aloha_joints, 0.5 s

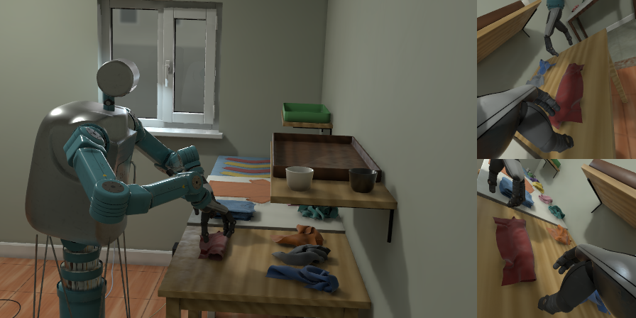R joints 65 61 -65 123 57 -53 23, 489 -186 96, 6 5 -100, 77 63 8, 60, tips 15 9 125, 21 84 126, 4 85 125. L joints 45 44 -51 134 41 -74 26, 417 103 76, 3 -3 -100, -72 69 -4, 53, tips 15 -13 125, 21 -81 126, 4 -81 125. Torso joints 225. Base. Camera 613 -1930 710, -4 98 -21, 100 4 4
[0.783, 0.772, -0.896, 2.337, 0.707, -1.293, 0.447, 0.55, 0.015, -0.013, 0.125, 0.021, -0.081, 0.126, 0.004, -0.081, 0.125, 1.133, 1.071, -1.141, 2.141, 0.994, -0.924, 0.395, 0.63, 0.015, 0.009, 0.125, 0.021, 0.084, 0.126, 0.004, 0.085, 0.125, 0.225, 0.000, 0.000, 0.000]

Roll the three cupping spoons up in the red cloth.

[0.818, 0.604, -0.910, 2.254, 0.497, -1.505, 0.694, 0.69, 0.015, -0.006, 0.125, 0.021, -0.087, 0.125, 0.004, -0.088, 0.125, 1.092, 0.935, -1.139, 2.189, 0.712, -1.167, 0.788, 0.66, 0.015, 0.008, 0.125, 0.021, 0.086, 0.126, 0.004, 0.086, 0.125, 0.225, 0.000, 0.000, 0.000]
